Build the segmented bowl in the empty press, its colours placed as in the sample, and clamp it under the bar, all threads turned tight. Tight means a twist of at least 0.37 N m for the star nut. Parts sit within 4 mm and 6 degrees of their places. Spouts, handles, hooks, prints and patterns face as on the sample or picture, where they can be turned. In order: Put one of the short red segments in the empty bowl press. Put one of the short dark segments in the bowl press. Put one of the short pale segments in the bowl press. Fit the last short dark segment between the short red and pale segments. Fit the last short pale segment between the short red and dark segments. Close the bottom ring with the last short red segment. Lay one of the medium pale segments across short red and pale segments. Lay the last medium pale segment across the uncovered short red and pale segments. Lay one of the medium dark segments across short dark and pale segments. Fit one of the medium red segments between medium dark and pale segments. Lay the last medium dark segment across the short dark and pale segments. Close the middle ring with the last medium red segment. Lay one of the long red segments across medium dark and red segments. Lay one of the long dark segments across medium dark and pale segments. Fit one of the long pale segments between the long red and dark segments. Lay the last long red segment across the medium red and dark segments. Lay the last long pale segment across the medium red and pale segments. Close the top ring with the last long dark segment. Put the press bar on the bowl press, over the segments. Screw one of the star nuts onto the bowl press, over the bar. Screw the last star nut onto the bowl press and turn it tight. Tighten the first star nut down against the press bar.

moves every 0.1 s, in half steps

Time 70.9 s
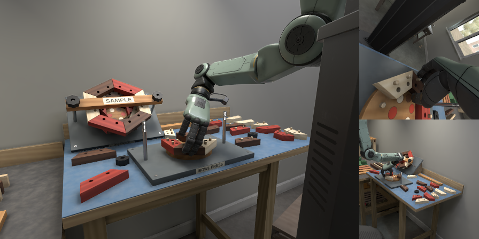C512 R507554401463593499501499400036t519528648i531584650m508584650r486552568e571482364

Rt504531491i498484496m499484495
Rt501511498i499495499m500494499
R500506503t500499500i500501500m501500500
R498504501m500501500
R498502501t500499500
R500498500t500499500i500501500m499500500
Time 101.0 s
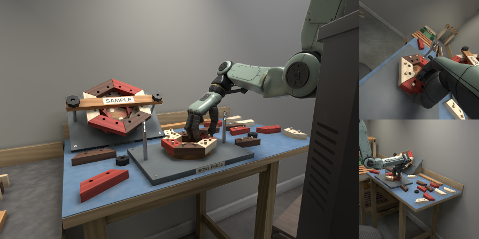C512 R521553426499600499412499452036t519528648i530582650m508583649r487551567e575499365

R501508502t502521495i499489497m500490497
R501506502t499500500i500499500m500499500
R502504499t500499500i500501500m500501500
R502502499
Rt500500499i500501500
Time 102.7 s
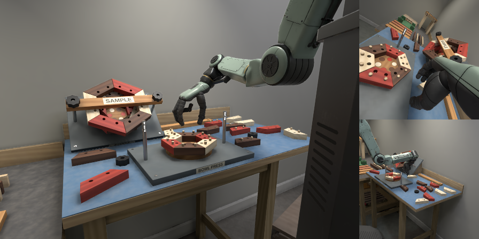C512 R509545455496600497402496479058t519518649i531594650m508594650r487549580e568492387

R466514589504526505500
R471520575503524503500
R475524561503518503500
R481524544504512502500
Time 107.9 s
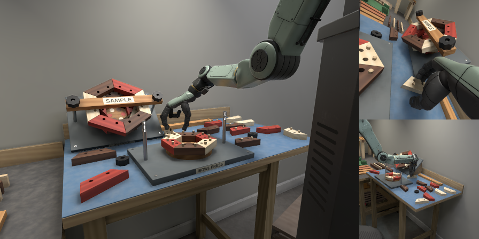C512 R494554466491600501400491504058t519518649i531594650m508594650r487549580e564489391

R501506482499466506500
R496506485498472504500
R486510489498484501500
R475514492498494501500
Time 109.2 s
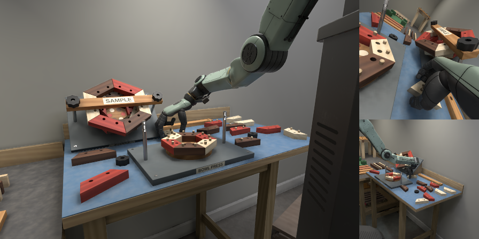C512 R489562462488599498402487483057t519518649i531594650m508594650r487549580e559484398

Rt500505500i500494500m500495500
Rt500505500i500494500m500495500
Rt500504500i500494500m500495500
Rt500504500m500495500
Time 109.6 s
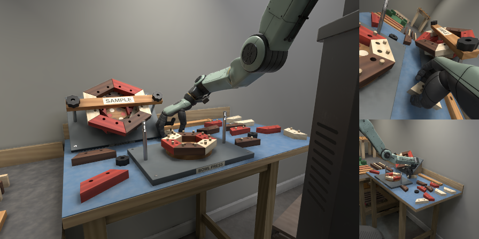C512 R489562462488599498402487483045t519523649i531587650m508588650r487549580e559484398

Rt500504500
Rt500502499i500498499m500499499
Rt501509498i500494498m500496498r500500498
Rt501516497i499491498m500492497r500500496
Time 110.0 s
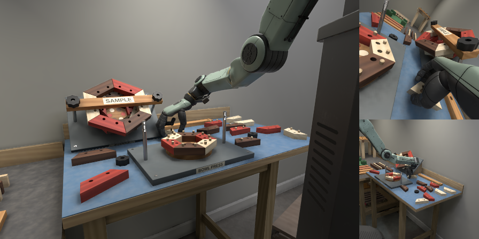C512 R490562462488599498402487483039t520526648i531582649m508587649r487549579e559484398

Rt501516497m500491498
Rr500500496
Rt499512498i500497500m500490498r500500497
Rt499508499i500499500m500491498r500500497
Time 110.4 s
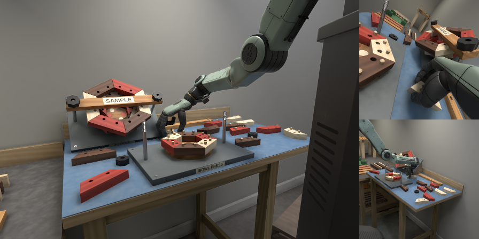C512 R489562462488599498402487483034t521529648i530576649m508588650r487549574e559484398

R503498500t498504499i500501500m500493498r500501497
R506498501500502500500t498502500i500503501m500494499r500501497
R508500501500506500500t498501500m500495499r500501497
R514500501500512500500t499501500i501503501m500496499r500501499
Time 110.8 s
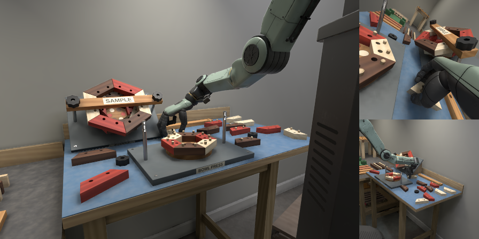C512 R491562462488599498402487487038t519526649i530579650m508587650r487550570e560485397

R521500504500514500500r500500501
R525500503500516500500t499501499r500500503
R527500504500518500500i500501500m500497500r500499504
R524500504500518500500t500501500r500499504
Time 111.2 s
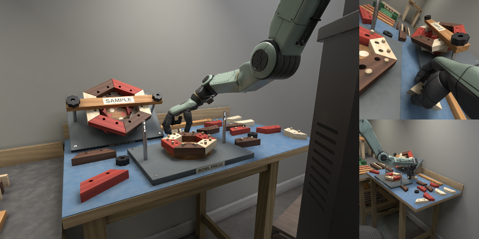C512 R496562463487599499401487500040t519525648i531581650m508586650r487549574e564489392

R521498504500514500500
R514500501500510500500t501503500r500500502
R508500501502508499500t500503500m500498499
R506500501t500502500
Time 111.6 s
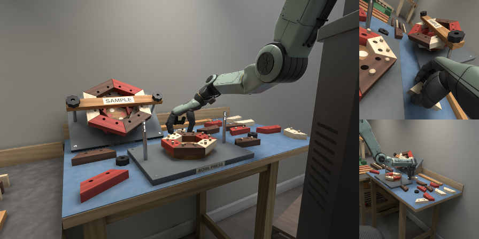C512 R499562463488599501401488507040t519525649i531581650m508586650r487549576e567491388

Rr500500501
Ri500501500
hold
Rr500500501
Rt500501500m500499500
Rt501500500i500499500m500499500r500500499
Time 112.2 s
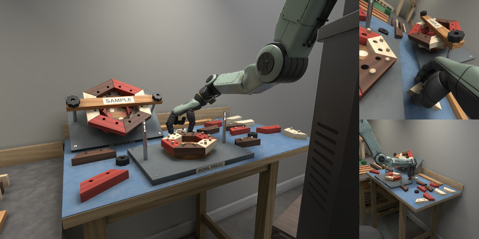C512 R499562464488599501401488507041t519524649i531582650m508586650r487549577e567492387

Rt500499500i499500500m500501500r500500499
Rt500499500i500501500
Rt500499500i500502500m500502500
Rt500498500
Rt500495500i500505500m500505500
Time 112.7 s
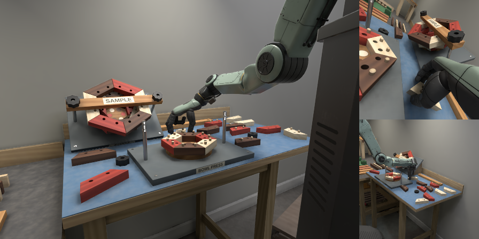C512 R499562464488599501401488507044t519523649i531583650m508588650r487549576e567492387

Rt500493500i500510500m500507500r500500502
Rt500496499i500510500m500505499
Rr500499503
Rt500501500
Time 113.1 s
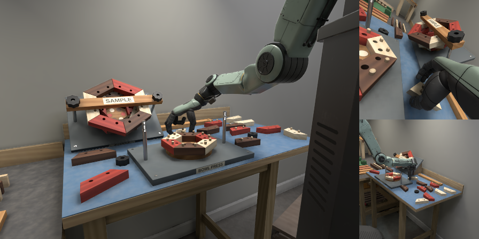C512 R499562464488599501401488507057t519518648i531594650m508594649r487548579e567492387

hold
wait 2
R500500503
R501500507499500498500
R500500516499500496500
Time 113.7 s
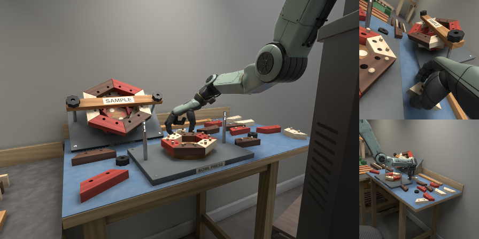C512 R499562464488599501401488507057t519518649i531594650m508594649r487548580e567491388

R500500526500498490500
R500502531500498487500
R501500533500498487500
R500500526500498490500
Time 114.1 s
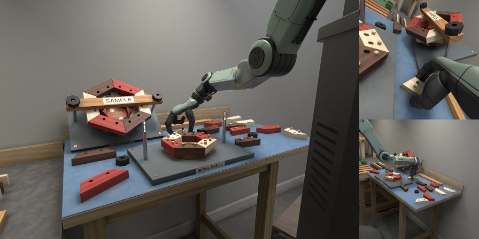C512 R500562471497600500400497506057t519518649i531594650m508594649r487548580e563487396

R499500518501500494500
R500500510500500497500
hold
hold
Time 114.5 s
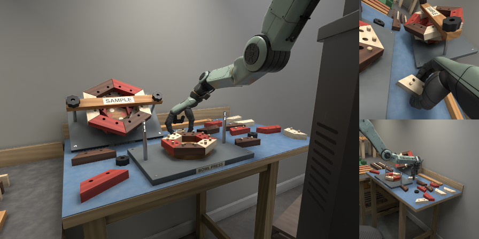C512 R500562473500600500400500505057t519518649i531594650m508594649r487548580e562484399

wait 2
Rt500504500i500497500m500497500
Rt500505500i500495500m500496500
Rt500505500m500496500
Rt500505500i500495500m500496500
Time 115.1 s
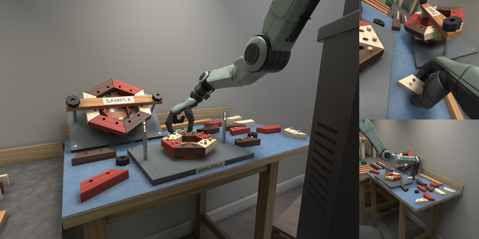C512 R500562473500600500400500505049t519523649i531590650m508591649r487548580e562485399

Rt500504500i500495500m500496500
Rt500504499m500496500
Rt500500499i500501500m500496500
Rt500501500i500499500m500501500
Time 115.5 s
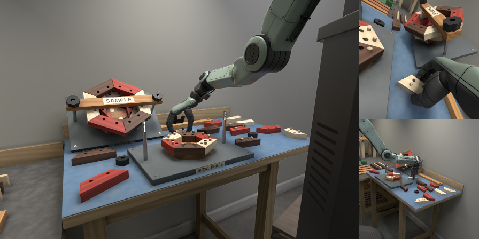C512 R500562473500600500400500505043t519525649i531587650m508587650r487548580e562485399

Rt501516497i499493498m500494498r500501498
Rt503532492i499485497m499487496r500500496
Rt504541486i498479495m499481494
Rr500500496
